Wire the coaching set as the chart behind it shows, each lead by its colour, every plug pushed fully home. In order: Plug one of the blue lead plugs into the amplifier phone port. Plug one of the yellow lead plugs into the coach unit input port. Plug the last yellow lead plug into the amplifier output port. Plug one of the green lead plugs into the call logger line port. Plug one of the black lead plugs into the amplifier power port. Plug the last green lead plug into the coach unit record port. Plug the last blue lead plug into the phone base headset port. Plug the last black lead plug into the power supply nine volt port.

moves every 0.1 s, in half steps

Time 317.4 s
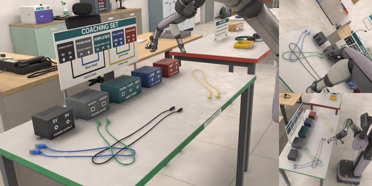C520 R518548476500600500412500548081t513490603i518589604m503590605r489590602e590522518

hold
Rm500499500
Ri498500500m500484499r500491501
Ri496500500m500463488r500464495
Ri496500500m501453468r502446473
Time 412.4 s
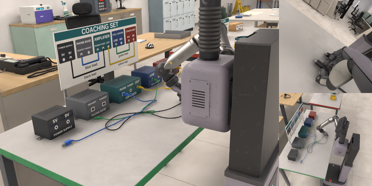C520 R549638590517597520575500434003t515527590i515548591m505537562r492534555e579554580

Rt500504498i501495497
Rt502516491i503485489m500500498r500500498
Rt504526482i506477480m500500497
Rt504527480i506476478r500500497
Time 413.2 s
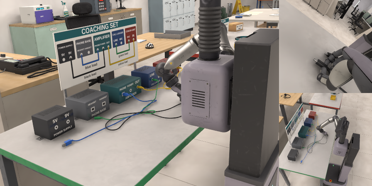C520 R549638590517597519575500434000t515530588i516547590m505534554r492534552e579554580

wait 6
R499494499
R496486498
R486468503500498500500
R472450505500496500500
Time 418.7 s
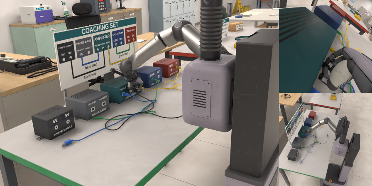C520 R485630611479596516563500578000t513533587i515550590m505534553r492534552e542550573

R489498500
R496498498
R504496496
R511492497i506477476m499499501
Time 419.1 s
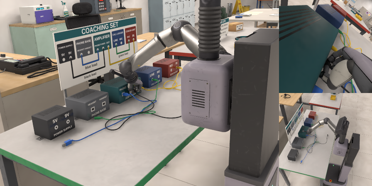C520 R484631611479597515562501579000t514536584i516544592m505535552r492534552e542550574

R511488497i506480477m499497502
Ri505481478m499495503
Rt505519486m499495504
Rm500495504
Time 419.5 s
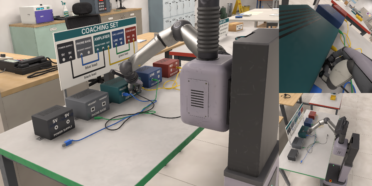C520 R484631611480597515561501579000t515536584i516544593m504532554r492534552e543549574

Ri505481478m501496503
hold
Rt502510494i502488490m500501500
R507490502t500500499i500499500
Rt500499500i500501500
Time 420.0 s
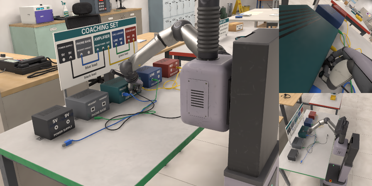C520 R485631611480597515561500579000t514535585i516545595m504532554r492534552e543549574

Rt500498500i500502499
R504494502t500497500i500502498
R503496500t500492502i499509497m500500502r500500501
Rt500487505i499511496m501502505r500500502
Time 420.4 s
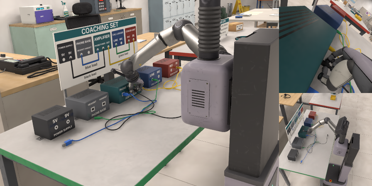C520 R485630611479597516562500578000t514530586i515550594m504532555r492534552e543549574

Rt500487505i499510496r500500502
Rt500495503i499503499m501503505r500500502
Rt500501501i499499501
Ri500497501m500501501
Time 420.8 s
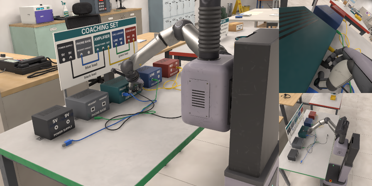C520 R485630611479596516562500578013t514521590i514558591m505535561r492534555e543549574

Rt500502500m500501501
Rt500500501i500500499m500501502
R501494499t500499500i500501500m500502502
R503490497m500502502
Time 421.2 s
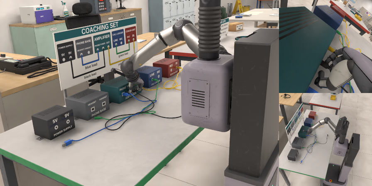C520 R486630611479596516562500578013t514522591i514557591m505537562r492534555e543549574

R509478492
R519466485m501500500
R528456468501498499500m500499500
R534452448500496497500
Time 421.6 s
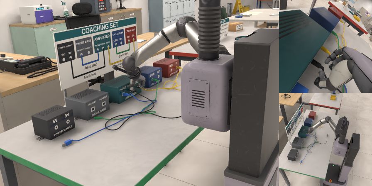C520 R488626609479596516562500579013t514521590i514557592m506537563r492534555e547546574

R524456421500488497500
R505466395500480500500
R479478374500472500500
R458486358500466500500
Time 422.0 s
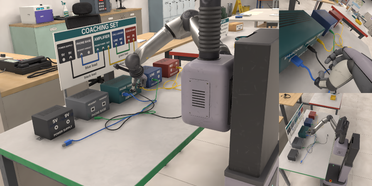C520 R489620592478596514552500585013t514521590i514557592m505536563r492534555e551539572

R440494353499462499500
R427502357499460499500e429492463
R411512369499462499500
R395520385500462500500
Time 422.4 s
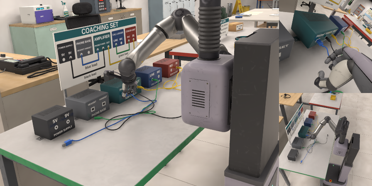C520 R476620569476597509532499595013t514521590i514557592m505536563r492534555e540537565

R385526400499464501500
R383528415499466501500
R401526434499472501500
R425520453500478500500
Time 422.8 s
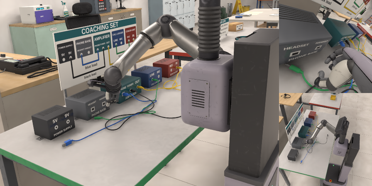C520 R458625556475597504515500599013t514521590i514557592m505536563r492534555e525542557

R453512471
R475504485
R490500493
hold
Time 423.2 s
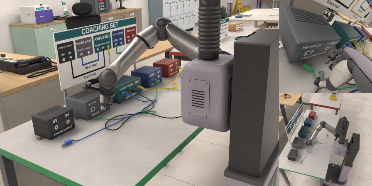C520 R454626553475597503511500599013t514521590i514557592m505536563r492534555e520544555

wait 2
R497504500
R492512500
R483526500500498500500
R477536500
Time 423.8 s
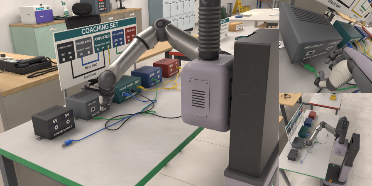C520 R452628553475597503511500599013t514521590i514557592m505536563r492534555e519545554

R476544501
R476546501
R483540500
R490532498500500503500
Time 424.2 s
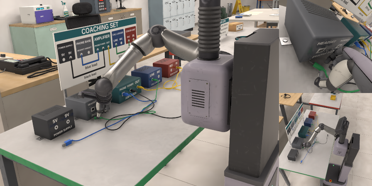C520 R449635554475597503510500599013t514521590i514557592m505536563r492534555e515551553

R496522498
R499514499
hold
hold
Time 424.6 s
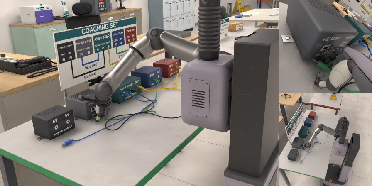C520 R448638554474596503510500599013t514521590i514557591m505536563r492534555e514553553

hold
R501502499t500505500i500495500
R501504499
hold
Ri501495500
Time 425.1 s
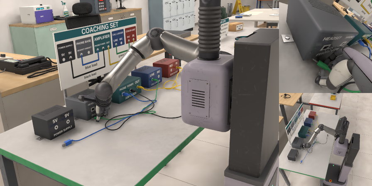C520 R448638554473596503510500599007t515525590i515553591m505536563r492534555e514553553

hold
Rt500502500i501495500
Rt500503500i500495500
Ri500499500
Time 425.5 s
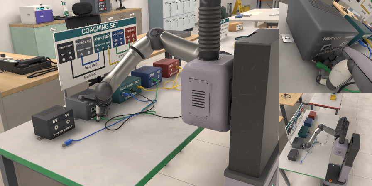C520 R448638554473596503510500599003t515527590i516548592m505536563r492534555e514553553

Rt501510495i502490494m500500498r500500499
Rt503521487i505481485m500500497r500500498
Rt504528479i506475476
Rm500500497r500500498
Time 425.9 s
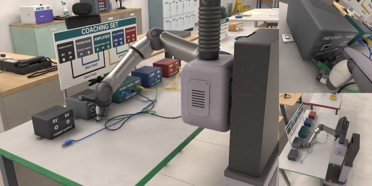C520 R448638554474596502510500599000t515529589i516546590m505536560r492534553e514553553

Ri506475477m499497493r500500498
Rt505527480
hold
Rm500500499
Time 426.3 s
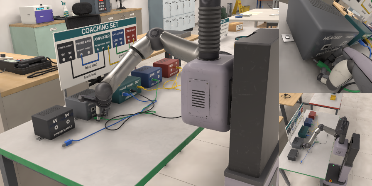C520 R448638554474596503510500599000t514530589i516547590m504534554r492534552e514553552

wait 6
R501494499
R509488497
R524472493
R547456488
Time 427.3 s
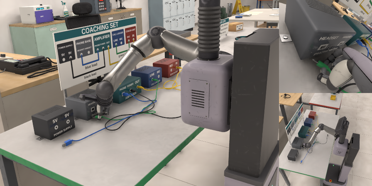C520 R450636553474596503510500599000t514530589i516547590m504534554r492534552e515552553

R577444488500504500500
R599440494500510500500
R611444518500526500500
R612452545500542500500
